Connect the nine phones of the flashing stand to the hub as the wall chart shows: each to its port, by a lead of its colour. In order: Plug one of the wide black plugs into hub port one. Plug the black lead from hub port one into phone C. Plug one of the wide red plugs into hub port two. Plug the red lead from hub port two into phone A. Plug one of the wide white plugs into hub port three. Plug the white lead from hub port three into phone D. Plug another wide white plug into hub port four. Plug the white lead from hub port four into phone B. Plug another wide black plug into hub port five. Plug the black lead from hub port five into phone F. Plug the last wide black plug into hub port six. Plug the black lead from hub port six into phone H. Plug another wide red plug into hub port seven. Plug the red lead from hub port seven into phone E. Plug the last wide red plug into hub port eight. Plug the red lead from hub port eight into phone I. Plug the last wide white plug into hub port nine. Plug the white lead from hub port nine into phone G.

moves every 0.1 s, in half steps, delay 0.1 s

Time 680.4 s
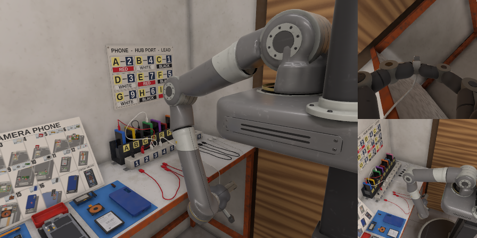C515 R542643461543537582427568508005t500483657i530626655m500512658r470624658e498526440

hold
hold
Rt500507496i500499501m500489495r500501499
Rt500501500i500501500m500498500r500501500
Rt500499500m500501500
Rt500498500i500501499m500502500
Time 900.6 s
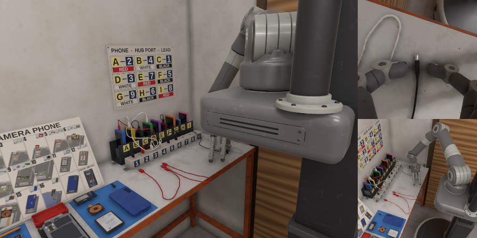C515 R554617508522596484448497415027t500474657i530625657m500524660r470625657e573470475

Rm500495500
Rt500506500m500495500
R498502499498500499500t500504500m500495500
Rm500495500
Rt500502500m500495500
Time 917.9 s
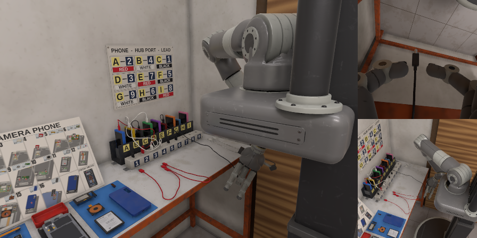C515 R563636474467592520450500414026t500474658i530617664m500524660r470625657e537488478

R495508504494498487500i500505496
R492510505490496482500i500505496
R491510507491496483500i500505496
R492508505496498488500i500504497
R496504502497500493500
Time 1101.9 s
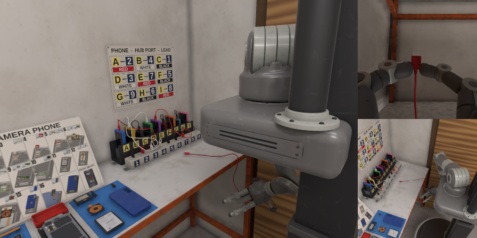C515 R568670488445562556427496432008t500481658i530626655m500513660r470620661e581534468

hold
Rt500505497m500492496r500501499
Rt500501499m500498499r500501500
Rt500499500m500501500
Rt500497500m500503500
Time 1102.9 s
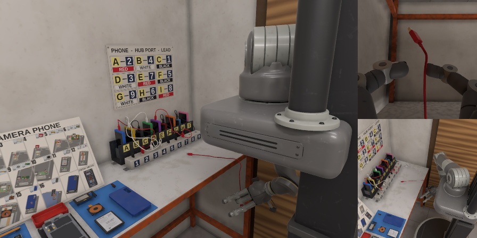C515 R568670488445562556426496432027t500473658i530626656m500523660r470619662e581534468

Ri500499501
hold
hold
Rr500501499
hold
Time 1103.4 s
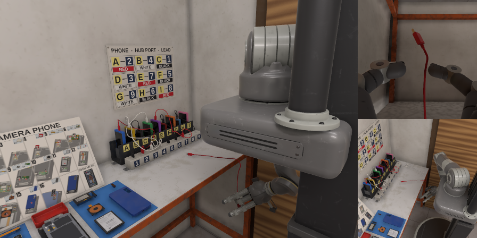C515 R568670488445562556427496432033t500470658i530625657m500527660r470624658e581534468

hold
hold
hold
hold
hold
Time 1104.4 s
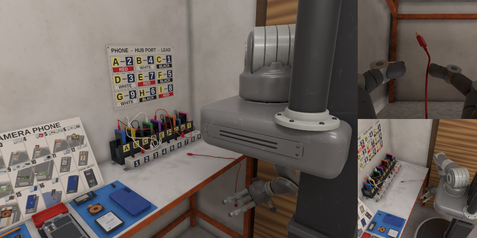C515 R568670488445562556426496432033t500470658i530625657m500527660r470624657e581534468

hold
hold
hold
hold
hold
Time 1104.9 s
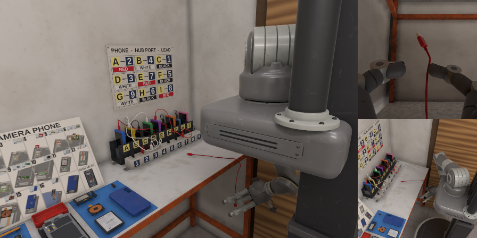C515 R568670488445562556427496432033t500470658i530625657m500527660r470624657e581534468

hold
R506500494t500503500m500498500
R510500487t500502499i500499501m500497499r500499500
R509500485497506498500t500506498i500495505m500491497r500496504
R507500485494514494500t500501499i500500501m500498499r500501500
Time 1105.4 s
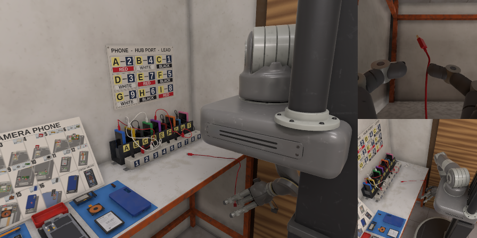C515 R570670486446562556426496433030t500472657i530624657m500525660r470623658e582534467

R500500488492522490500t500505499i500496504m500493498r500496503
R495500490489526491500t500499501i500502498m500500501r500501499
R492500490490528489500t500500501m500503502r500502498
R489500491490528489500r500504497
R491500492492524493500i500504496
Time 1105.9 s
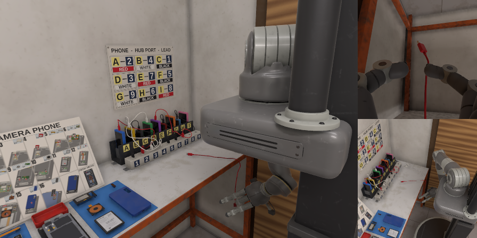C515 R569670483465571561412498452024t500474657i530622660m500522659r470623658e579529470

R496498495496516495500
R499500497498508496500
Ri500504496
R498500499
hold
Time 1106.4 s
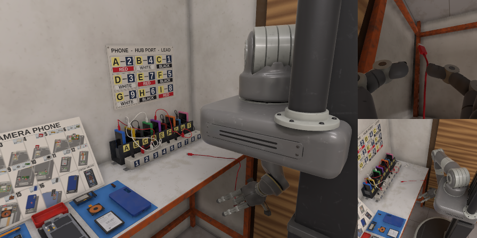C515 R569670482474574562408500461026t500474658i530622660m500524660r470625657e577526472

hold
Re518496497
Re538496490
Re548492487
Re549492485
Re547494484
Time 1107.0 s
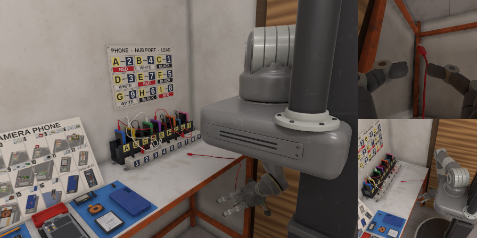C515 R569670482474574562408500461027t500474658i530622660m500524660r470625657e583525470

R500500500500498500500e543494484
R502500501501494498500e521496492
R500498500503488495500e499498502
R504498498504480489500
R505500499507472485500
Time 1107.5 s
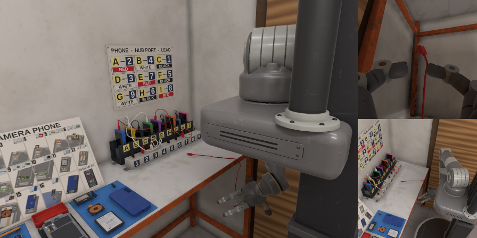C515 R569670482473574562410503457027t500474658i530622660m500524660r470625657e591524467

R505500499509470485500
R504500498509470485500
R503500499509470485500
R501502503509470485500
R497510505509470485500
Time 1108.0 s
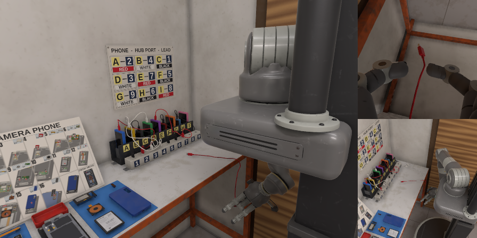C515 R570670482466574559427519434027t500474658i530622660m500524660r470625657e584525470

R491516507509470485500
R489518507509470485500
R488520509509470485500
R485520510509470485500
R488520509508472486500
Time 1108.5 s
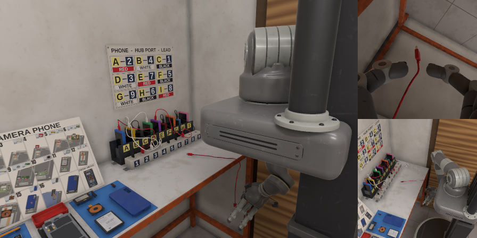C515 R568674484460574555454535419027t500474658i530622660m500524660r470625657e574530471

R490516508506478490500
R493510503505486491500
R497504501503492495500
hold
R500500500
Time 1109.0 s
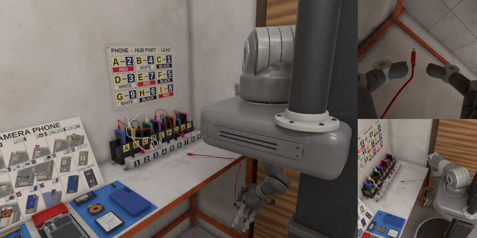C515 R565678485457575551473544414027t500474658i530622660m500524660r470625657e568534471

hold
Re510496499
Re523494497
Re530492497
Re533492496
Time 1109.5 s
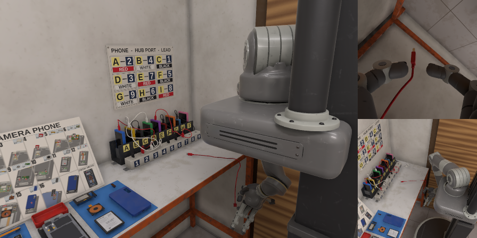C515 R565678485457575551473544414027t500474658i530622660m500524660r470625657e570533471

R499500502e528492496
R498506503498496499500e508500498
R492510509500492500500
R489512514501492498500
R486510515499492497500
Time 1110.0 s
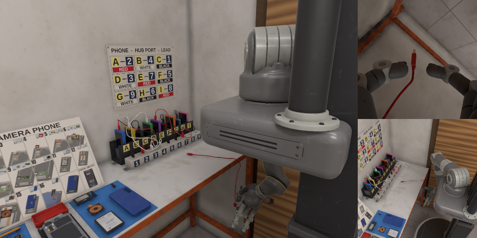C515 R564680487456575550477544413027t500474658i530622660m500524660r470625657e575533470

R490506513499494497500
R495504509
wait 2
Rt500502500i500503497m500498500
Rt500505500m500495500
hold
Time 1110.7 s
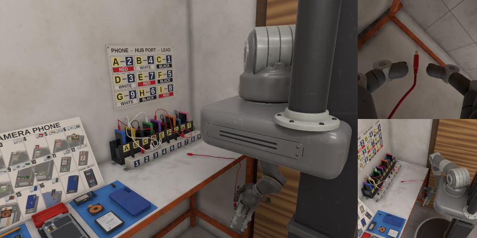C515 R562681489455575548480544412026t500474658i530622660m500524660r470625657e571534470

Rm500495500
Rt500503500m500495500
Rt500503500m500495500
Rt500503500m500495500
Rt500504500m500495500
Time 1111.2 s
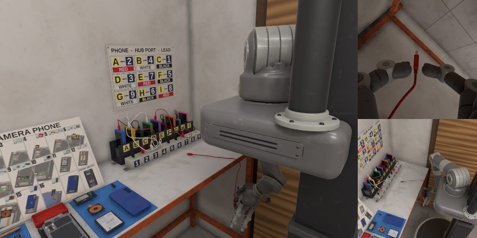C515 R562681489455575548480544412014t500479658i530621661m500517660r470625657e571534470

Rt500504500m500495500
Rt500504500m500495500
Rt500504500m500495500
Rt500502498i500503497m500495497r500499501
Rt500507495i500500499m500487492r500496504
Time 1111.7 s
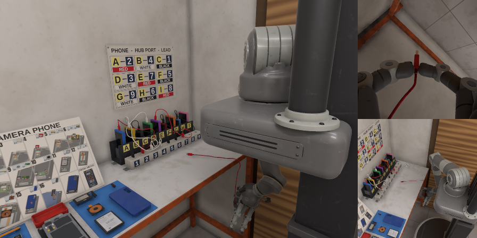C515 R562681489455575548480544412004t500483659i530621661m500511661r470625657e571534470

Rt500512492i500496503m500480486r500492507
Rt500512492i500494505m500480486r500491508
Rt500514492i500494504m500479486r500492507
Ri500496503r500491507
Ri500497502r500493505
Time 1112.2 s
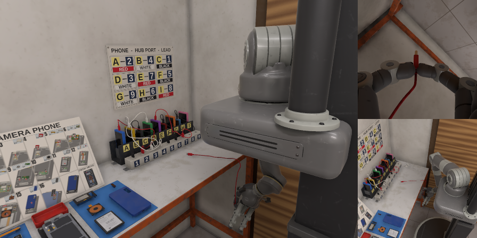C515 R562681489455575548480544412001t500485657i530612667m500509659r470616664e571534470

Ri500495503r500495503
Ri500505496r500505496
Ri500508494r500505496
Ri500511492r500505496
Ri500510492r500505496
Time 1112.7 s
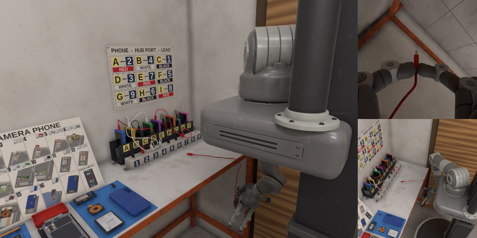C515 R562681489455575548480544412001t500485657i530612667m500509660r470608670e571534470

Ri500509492r500505496
Ri500508493r500505496
hold
hold
hold
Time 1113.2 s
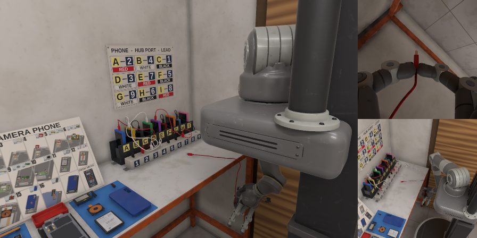C515 R562681489455575548480544412001t500485657i530626655m500509660r470606672e571534470

hold
Rr500505496
hold
hold
Rr500505497
hold
hold
Rr500505496
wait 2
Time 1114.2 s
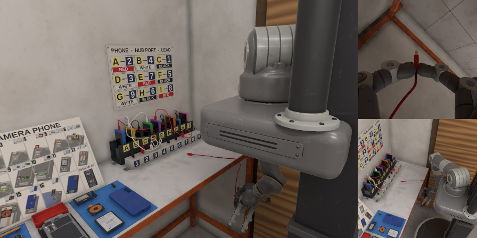C515 R562681489455575548480544412001t500485657i530626655m500509660r470609669e571534470

Rr500505496
Rr500505496
hold
hold
Rr500505496
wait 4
Rr500505496
hold
hold
Rr500505497
hold
hold
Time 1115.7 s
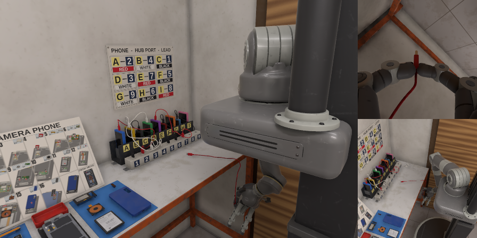C515 R562681489455575548480544412001t500485657i530626655m500509660r470606672e571534470

Rr500505496
hold
hold
R501488498
R503474495
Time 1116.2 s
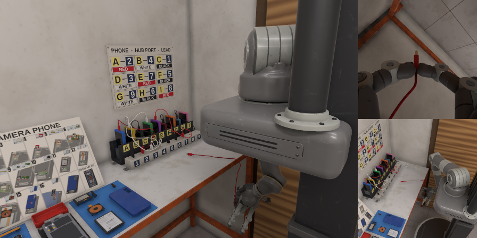C515 R562681489455575548480544412001t500485657i530626655m500509660r470607671e571534470

R507462492
R508452491
R510446492
R510446492
R510446492
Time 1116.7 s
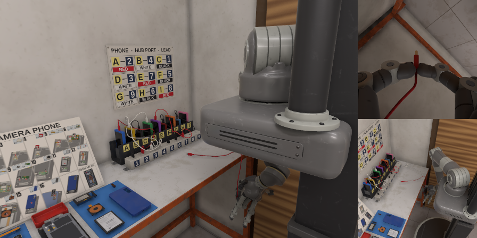C515 R564668487456576548480544412001t500485657i530626655m500509660r470607671e572523474

R508446491
R508446491
R510446492
R510448492
R508450491
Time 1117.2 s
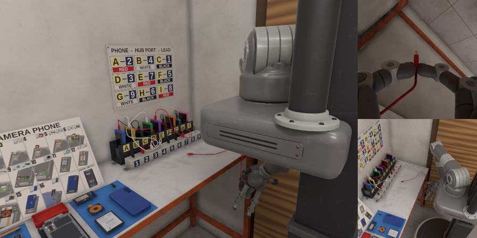C515 R567653484456576548480544412001t500485657i530626655m500509660r470607671e573509476

R505460491
R505472496e513474498
R503486499e511488497
hold
R500500500
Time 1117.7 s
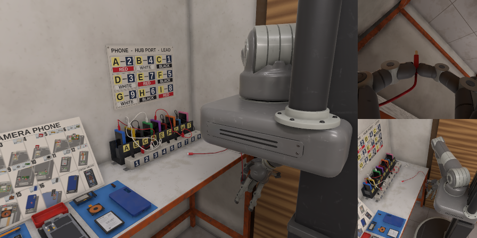C515 R568645483455575548480544412001t500485657i530626655m500509660r470607671e575501477

hold
hold
hold
hold
R500498500
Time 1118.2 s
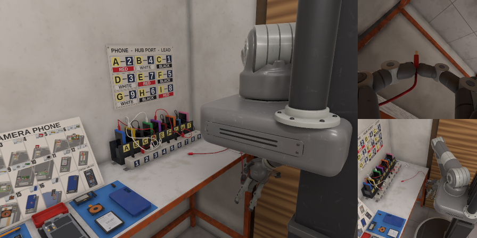C515 R568645483455575548480544412001t500485657i530626655m500509660r470607671e575501477

R500490500e503490499
R500476500e501478498
R500472500e500472500
R498480499
hold
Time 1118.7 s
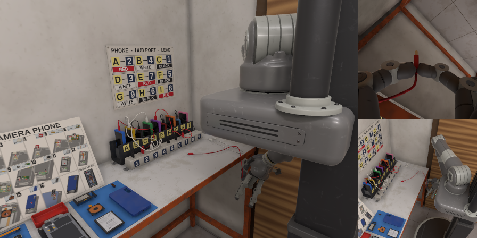C515 R568640483455575548480544412001t500485657i530626655m500509660r470606671e575496477

R500498500e500498500
hold
hold
hold
R500488500
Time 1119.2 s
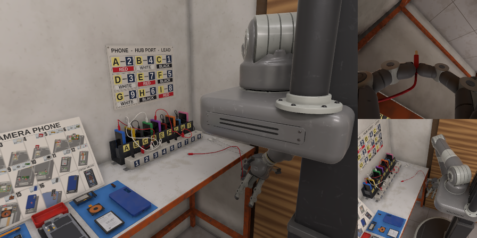C515 R568640483455575548480544412001t500485657i530626655m500509660r470606671e575495477

R500474500
R500454500
R500436500
R500420500
R500412500
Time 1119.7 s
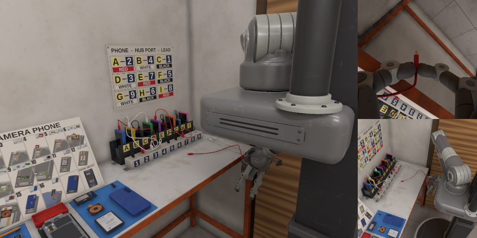C515 R568627483456576548480544412001t500485657i530626655m500509660r470606671e574486477

R497414501499502502500
R498426499496506502500
R498444499492512505500
R498462499488520504500
R497476498485526505500
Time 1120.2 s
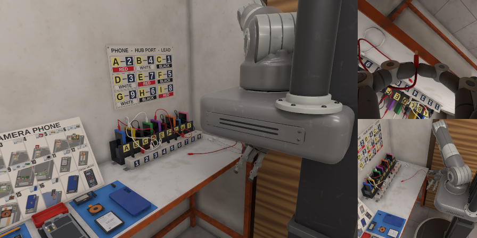C515 R568607483458577548472539412001t500485657i530626656m500509660r470606671e569464474

R495488497483528506500
R495492497484530504500
R497492498485532505500
R495494497485532505500
R497492498484532504500
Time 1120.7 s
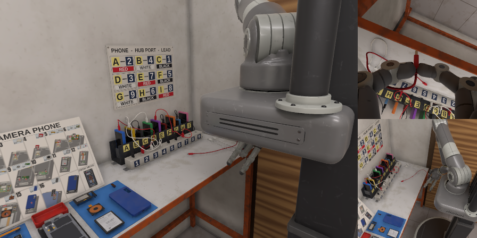C515 R567604482468582547446524420001t500485657i530626656m500509660r470606671e566454471

R495492497484532504500
R495492497486532503500
R496492495488532504500
R496494495488532504500
R497494498489534503500
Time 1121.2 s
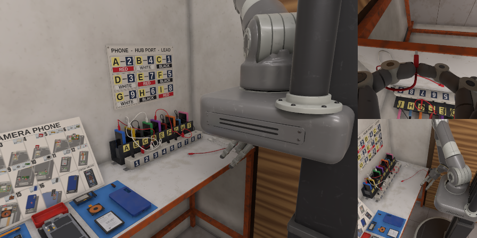C515 R566602481478587543422511438001t500485657i530626656m500509660r470606671e563447468

R495492497489534503500
R495492497489534503500
R497492498489534503500
R497494498492534502500
R498494496492534502500
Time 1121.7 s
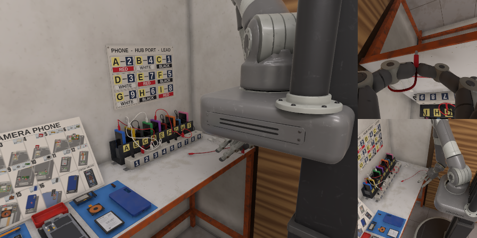C515 R566600480489591540406503467001t500485657i530626656m500509660r470606671e559441465

R496492495492536502500
R495490497495536501500e483482490
R495490497495534501500
R495484497495530501500
R495466497493524500500
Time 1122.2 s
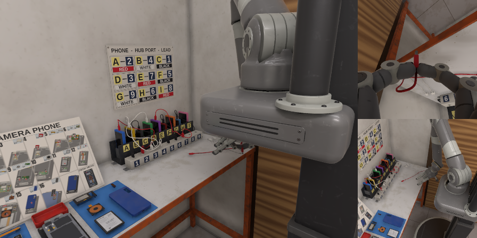C515 R565598479500593536400500500001t500485657i530626656m500509660r470606671e554436463

R491446495491516499500
R490424497491508499500
R489408498490502501500
R489400496487498502500
R490398497487496502500
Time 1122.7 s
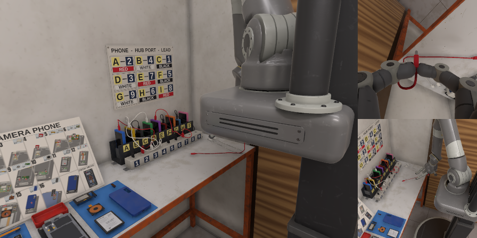C515 R562579478503596528401500511001t500485657i530626656m500509660r470606671e551418446

R490396497488496500500
R490394497488496500500
R489398498487496502500e522458394
R492402502487496502500
R489406507
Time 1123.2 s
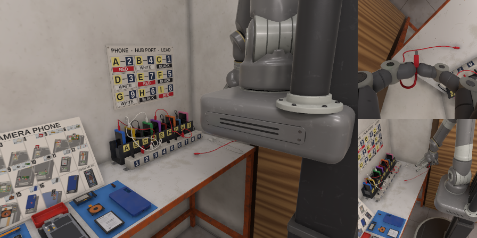C515 R559550476502598518400501507001t500485657i530626656m500509659r470606671e558399414

R489410510495496501500
R489414510493496500500
R491416511
R492418514496496500500
R492418514
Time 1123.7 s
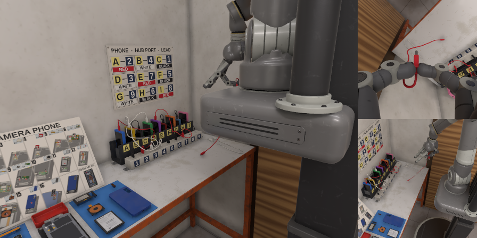C515 R556525478501599513400501505001t500485657i530626656m500509660r470606671e553394393

R491418515497496501500
R489426514497496501500
R495456509
hold
R502500504
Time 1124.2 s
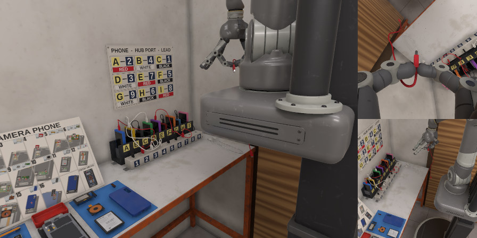C515 R553508480501599512400500502001t500485657i530626656m500509660r470606671e550394385

hold
hold
hold
hold
R488484516500496500500
